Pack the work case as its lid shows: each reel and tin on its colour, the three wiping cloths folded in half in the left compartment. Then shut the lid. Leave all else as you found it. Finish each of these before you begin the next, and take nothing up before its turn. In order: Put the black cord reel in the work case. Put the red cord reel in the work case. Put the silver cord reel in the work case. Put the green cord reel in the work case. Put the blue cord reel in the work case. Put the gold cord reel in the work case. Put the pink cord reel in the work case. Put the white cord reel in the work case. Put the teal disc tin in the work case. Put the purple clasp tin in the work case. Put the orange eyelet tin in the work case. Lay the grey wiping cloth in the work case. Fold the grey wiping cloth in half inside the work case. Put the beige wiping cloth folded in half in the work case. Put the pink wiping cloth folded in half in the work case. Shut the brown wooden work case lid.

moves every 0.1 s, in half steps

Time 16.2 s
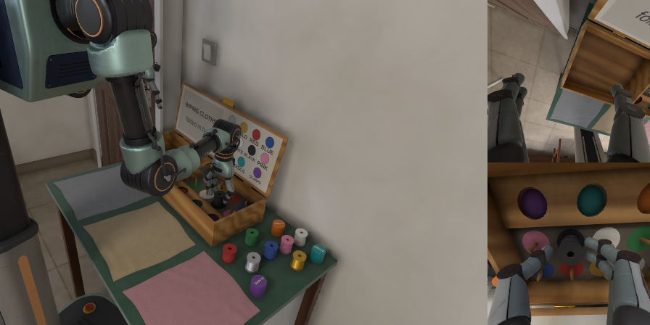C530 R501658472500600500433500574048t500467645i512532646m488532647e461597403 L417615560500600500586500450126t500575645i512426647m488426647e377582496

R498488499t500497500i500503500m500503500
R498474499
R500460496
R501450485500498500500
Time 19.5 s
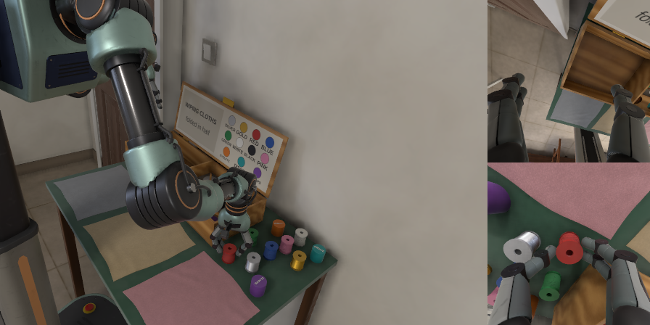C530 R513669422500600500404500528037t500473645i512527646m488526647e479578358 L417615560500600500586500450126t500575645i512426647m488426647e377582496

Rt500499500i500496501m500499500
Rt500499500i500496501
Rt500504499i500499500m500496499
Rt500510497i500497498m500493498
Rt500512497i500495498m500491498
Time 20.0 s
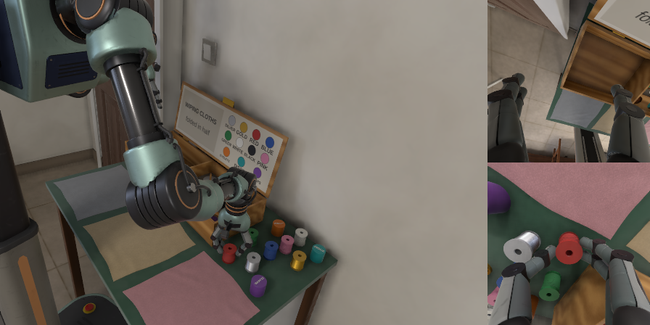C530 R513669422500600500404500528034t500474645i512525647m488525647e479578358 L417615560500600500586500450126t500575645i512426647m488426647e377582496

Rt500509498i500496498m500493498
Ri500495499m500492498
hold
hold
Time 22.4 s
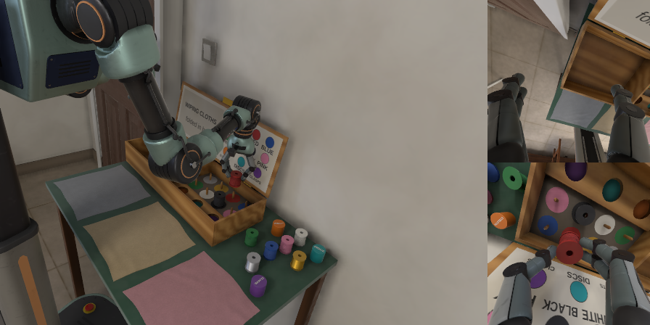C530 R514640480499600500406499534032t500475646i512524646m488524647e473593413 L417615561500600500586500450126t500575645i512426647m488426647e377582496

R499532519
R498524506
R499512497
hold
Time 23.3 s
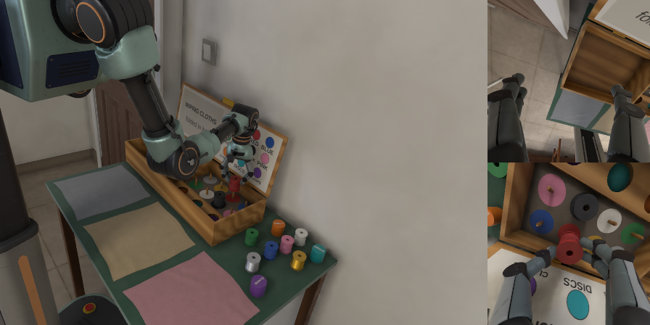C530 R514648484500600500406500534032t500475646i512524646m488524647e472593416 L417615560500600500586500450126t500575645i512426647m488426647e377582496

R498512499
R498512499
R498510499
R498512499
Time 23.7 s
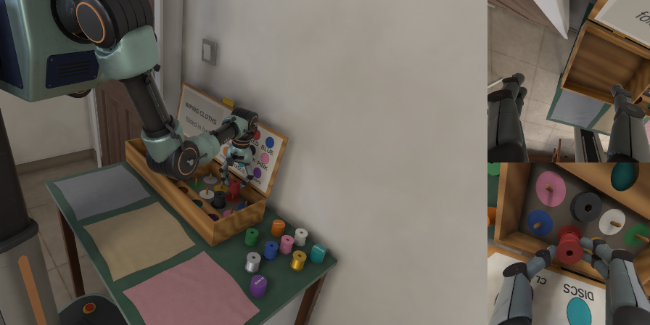C530 R514651484500600500406500534032t500475646i512524646m488524647e471593416 L417615560500600500586500450126t500575645i512426647m488426647e377582496

R498514499
R499516497
R499518497
R498518499
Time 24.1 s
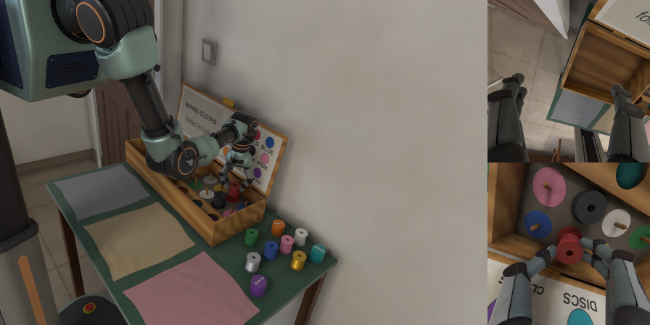C530 R514654484500600500406500534032t500475646i512524646m488524647e471593416 L417615560500600500586500450126t500575645i512426647m488426647e377582496

R498516499
hold
hold
hold
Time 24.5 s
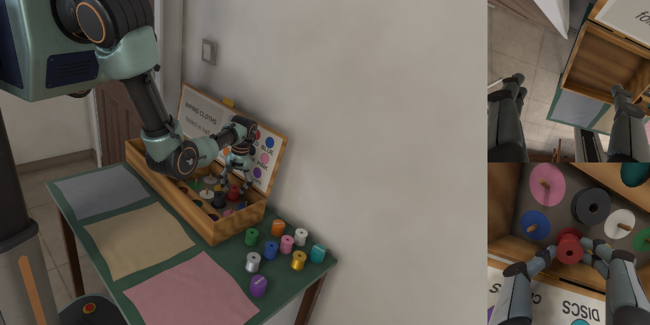C530 R514657484500600500406500534032t500475646i512524646m488524647e471593416 L417615560500600500586500450126t500575645i512426647m488426647e377582496

Rt500506498i500496499m500495499
Rt500499500i500499500m500499500
Rt500498500i500502500m500502500
Rt500498500i500503500m500503500
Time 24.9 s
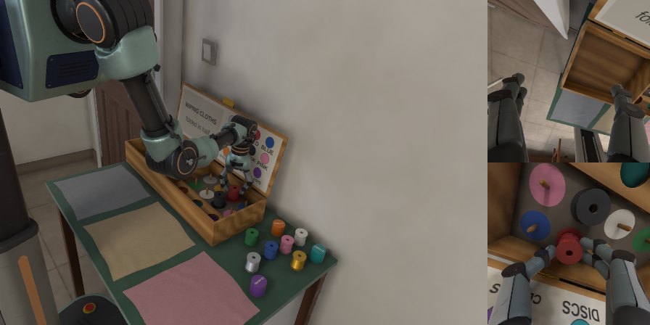C530 R514657484500600500406500534036t500473646i512525646m488526647e471593416 L417615560500600500586500450126t500575645i512426647m488426647e377582496

Rt500497500i500504500m500504500
Rt500494500i500506500m500506500
Rt500495500
hold
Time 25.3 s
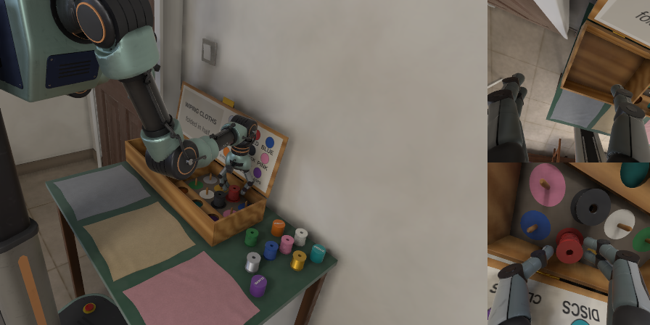C530 R514657484500600500406500534045t500468646i512530646m488531647e471593416 L417615560500600500586500450126t500575645i512426647m488426647e377582496

hold
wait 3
R498488499t500497500i500504500m500503500
R497474497
R498458493i500503500
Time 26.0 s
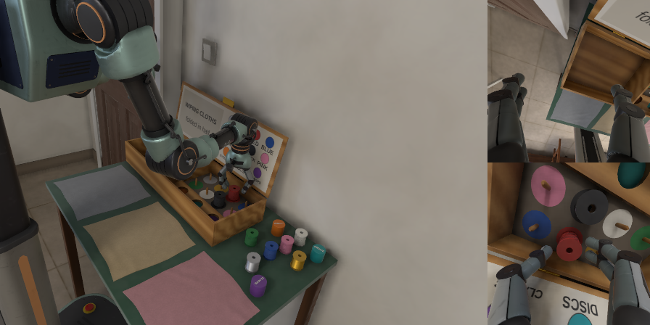C530 R514655484500600500406500534052t500465646i512534646m488534647e471593416 L417615560500600500586500450126t500575645i512426647m488426647e377582496

R502450484
R510456457500494500500
R517468427500488500500
R521480410500486500500
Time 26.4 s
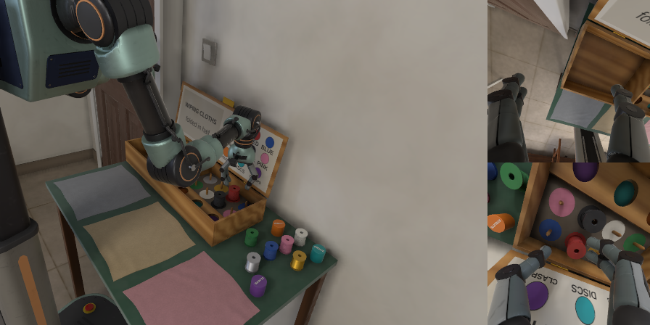C530 R516646475500600500405500530053t500464646i512535646m488535647e475593406 L417615561500600500586500450126t500575645i512426647m488426647e377582496

R523486404499486502500
R523492400499484502500
R521498403500480500500
R521500403500480500500
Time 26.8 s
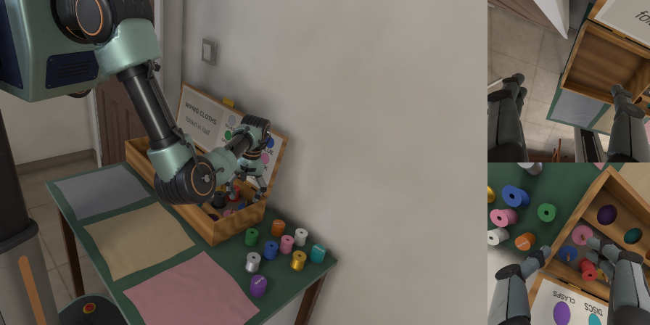C530 R521645454500600500402500518053t500464646i512535646m488535647e484586383 L417615560500600500586500450126t500575645i512426647m488426647e377582496

R521500403500480500500
R521502403500480500500
R523502400500480500500
R521506405500480500500
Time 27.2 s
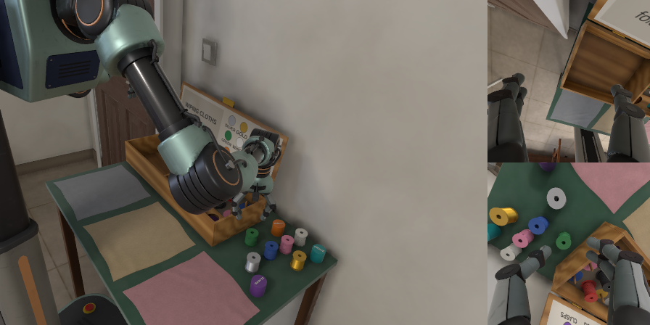C530 R527645433500600500400500503053t500464646i512535646m488535647e496568361 L417615560500600500586500450126t500575645i512426647m488426647e377582496

R519512411500480500500
R515530431500486500500
R510546450500492500500
R504556472
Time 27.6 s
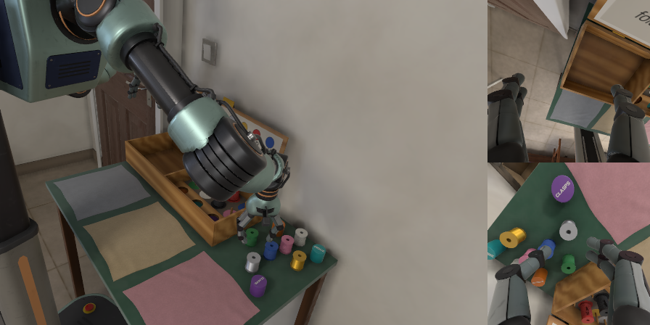C530 R531652417500600500400500492053t500464646i512535646m488535647e500555354 L417615560500600500586500450126t500575645i512426647m488426647e377582496

R500558487
R497556497
R498550499
R497540501
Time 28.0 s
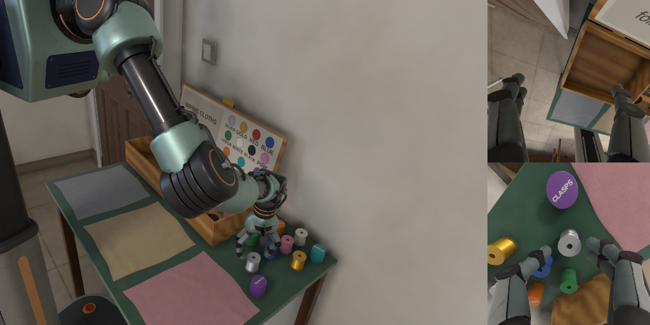C530 R531665416500600500400500491053t500464646i512535646m488535647e492569358 L417615560500600500586500450126t500575645i512426647m488426647e377582496

R497524501
R498510499
R496502499
R496498499
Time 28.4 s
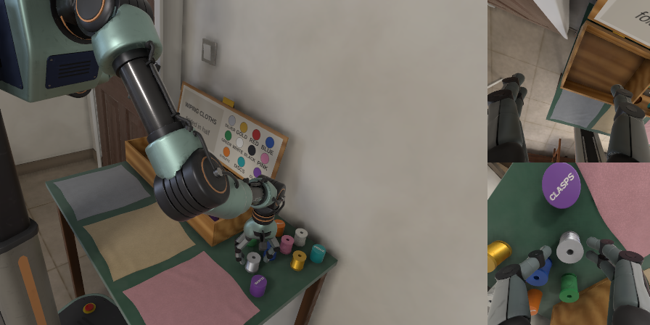C530 R531669416500600500400500491053t500464646i512535646m488535647e489572359 L417615560500600500586500450126t500575645i512426647m488426647e377582496

hold
Rt500504500i500496500m500495500
Rt500505500i500495500
Rt500505500m500494500
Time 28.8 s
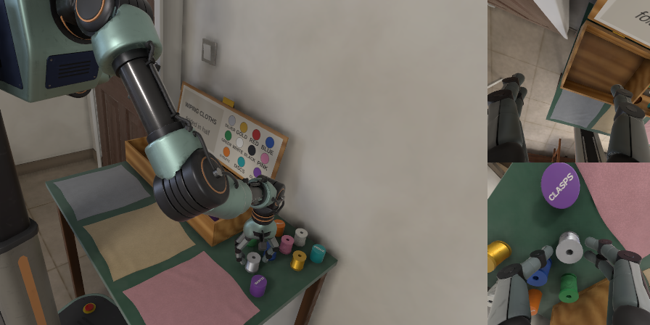C530 R531669416500600500400500491047t500468646i512532646m488531647e489572359 L417615560500600500586500450126t500575645i512426647m488426647e377582496

Rt500505500i500495500m500494500
Rt500505500i500495500m500494500
Rt500505500i500495500m500494500
Rt500505500i500495500m500494500
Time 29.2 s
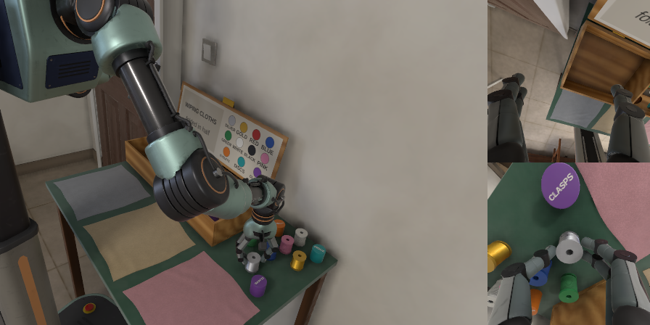C530 R531669416500600500400500491036t500473646i512526646m488525647e489572359 L417615560500600500586500450126t500575645i512426647m488426647e377582496

Rt500505500i500495500m500494500
Rt500500499i500495500m500499499
Rt500504499i500498500m500496499
Rt500509498i500496499m500493498
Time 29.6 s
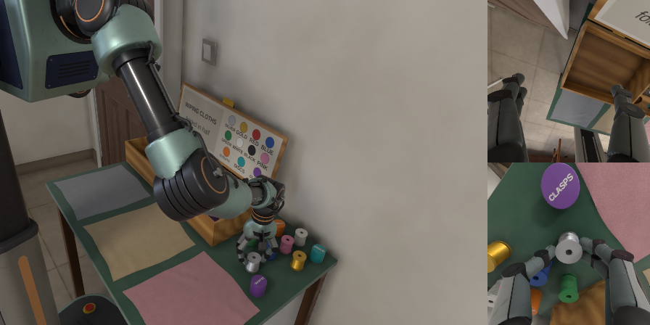C530 R531669416500600500400500491034t500473646i512524647m488524647e489572359 L417615560500600500586500450126t500575645i512426647m488426647e377582496

Rt500512497i500495498m500492498
Rt500509497i500496498m500493498
hold
Ri500495499
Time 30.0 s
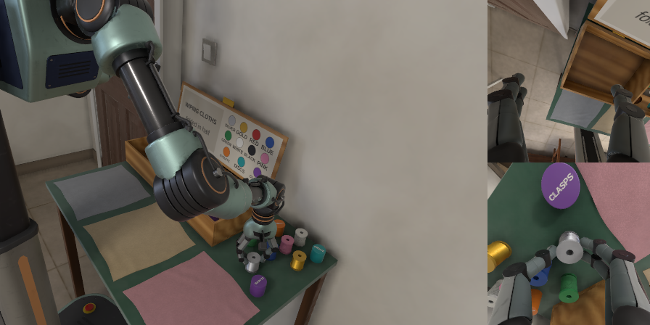C530 R531669416500600500400500492032t500475645i512524646m488524647e489572359 L417615560500600500586500450126t500575645i512426647m488426647e377582496

Rm500492498
hold
R498496499t500508498
R498486499
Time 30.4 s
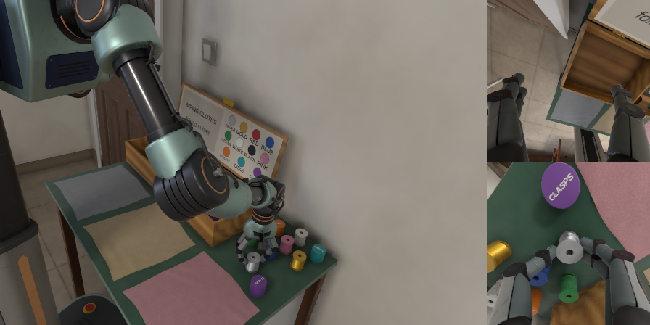C530 R531669416500600500400500492032t500475645i512524646m488524647e489572359 L417615560500600500586500450126t500575645i512426647m488426647e377582496

R498474499t500509498i500494499m500491498
R498456499i500494498
R498442499
R499428497
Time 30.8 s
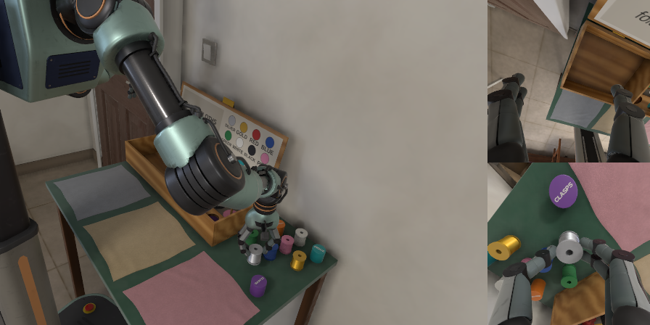C530 R531658416500600500400501492032t500475645i512524646m488524647e495564355 L417615560500600500586500450126t500575645i512426647m488426647e377582496

R497420501
R491416514t500510497m500491497
R485422529t500511497i500493498m500490497
R475446550499500502500
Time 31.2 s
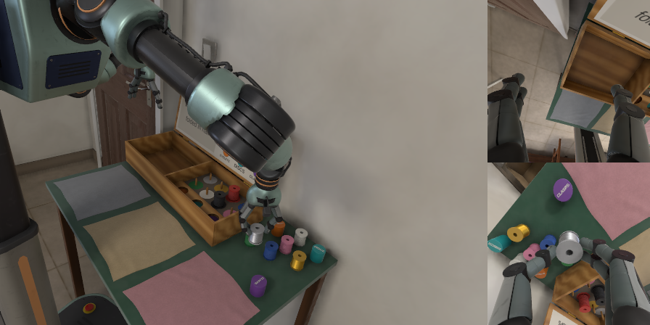C530 R530642420501600500400501491032t500475645i512524646m488523647e509542355 L417615560500600500586500450126t500575645i512426647m488426647e377582496

R467468571
R463484582
R461492586
R458498589
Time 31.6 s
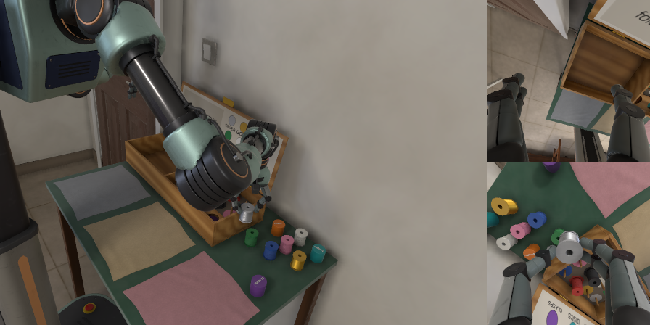C530 R522639438500600500400500492032t500475645i512524646m488523647e498566361 L417615560500600500586500450126t500575645i512426647m488426647e377582496

R459498592
R459498592
R459498592
R459498587
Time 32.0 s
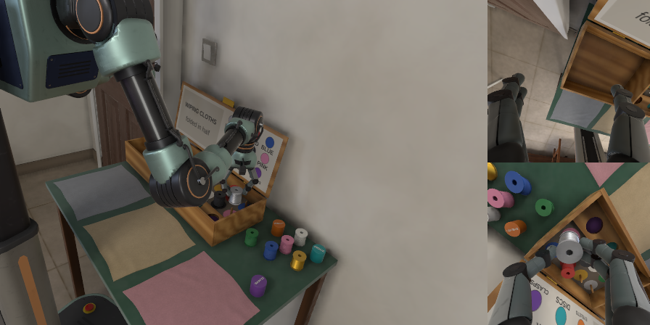C530 R514639456499600500400499492032t500475645i512524646m488523647e481588383 L417615561500600500586500450126t500575645i512426647m488426647e377582496

R458498589
R460498590
R459498592
R460498590
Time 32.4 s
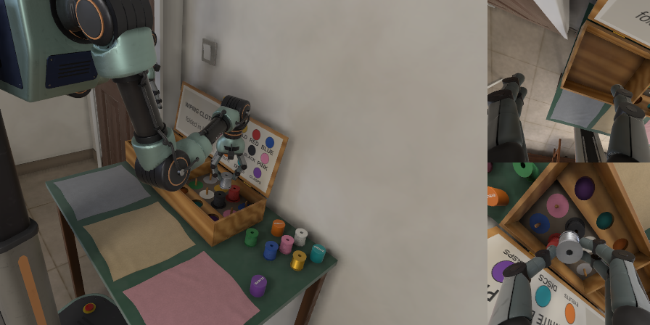C530 R504639478499600500400499491032t500475645i512524646m488523647e467595407 L417615560500600500586500450126t500575645i512426647m488426647e377582496

R460496590
R460496590
R461498588
R462500584
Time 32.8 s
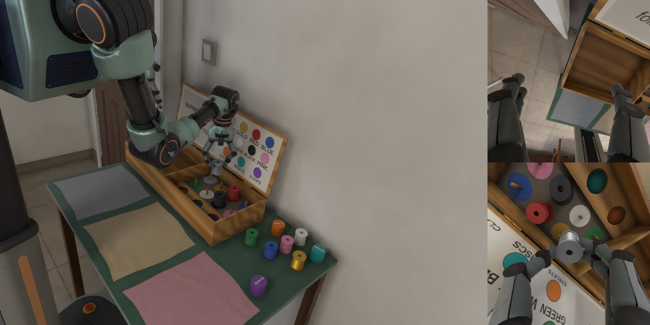C530 R497639495500600499400499491032t500475645i512524646m488523647e458593427 L417615560500600500586500450126t500575645i512426647m488426647e377582496

R467502577
R474516559
R482532536
R492534516
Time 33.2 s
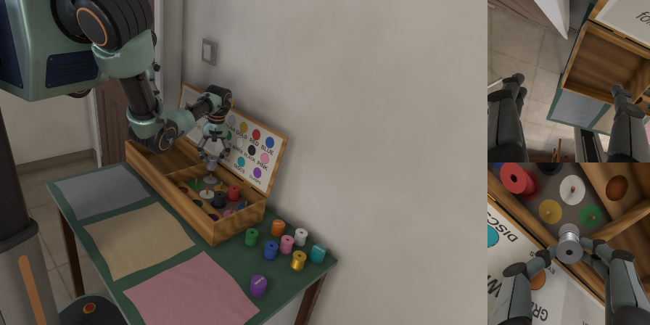C530 R491645509500600499400500491032t500475645i512524646m488523647e455588438 L417615561500600500586500450126t500575645i512426647m488426647e377582496

R497524503
R499512497
hold
hold
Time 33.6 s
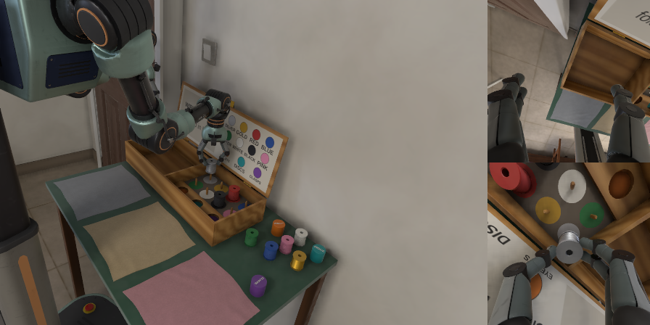C530 R491647509500600500400500491032t500475645i512524646m488523647e455588438 L417615560500600500586500450126t500575645i512426647m488426647e377582496

R501502498
R501508498
R499510497
R499510497
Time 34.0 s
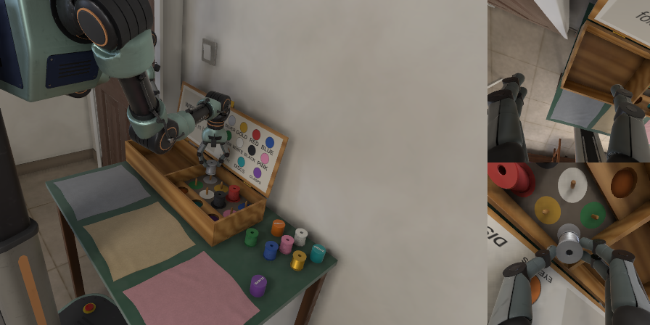C530 R491649509500600500400500491032t500475645i512524646m488523647e455588438 L417615560500600500586500450126t500575645i512426647m488426647e377582496

R499510497
R501510498
R499510497
R499510497
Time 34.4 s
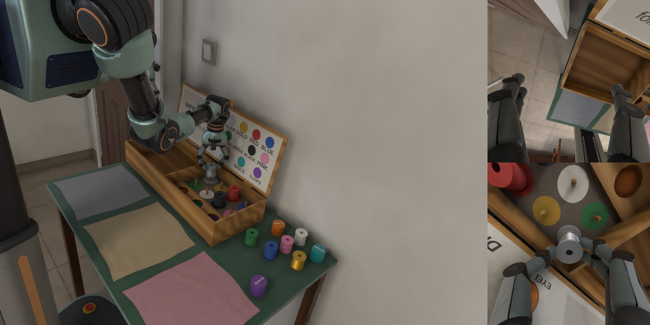C530 R491652509500600500400500491032t500475645i512524646m488523647e455588438 L417615560500600500586500450126t500575645i512426647m488426647e377582496

R498514499
R500516500
R499516497
R499512497
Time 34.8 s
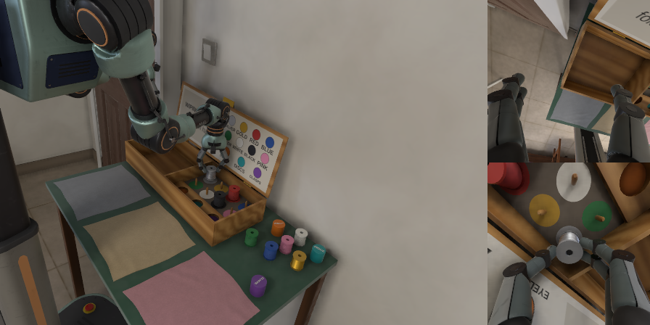C530 R491655510500600500400500491032t500475645i512524646m488523647e456588438 L417615560500600500586500450126t500575645i512426647m488426647e377582496

R499508497
hold
R499498497
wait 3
Rt500506499i500497500m500495499
Rt500499500i500499500m500499500
